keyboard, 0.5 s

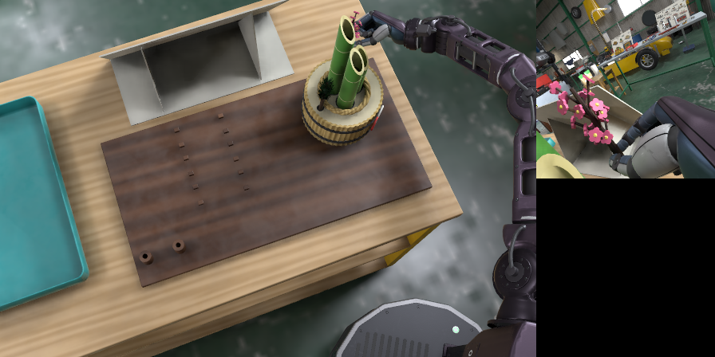R 188 1134 684, -85 36 -38, -40 2 92, 0, tips 13 31 104, 13 47 105, 5 38 53, -9 36 47, -18 35 43. Base. Camera 1354, 1 95 31, 100 -1 0

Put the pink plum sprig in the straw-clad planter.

> d1 f30
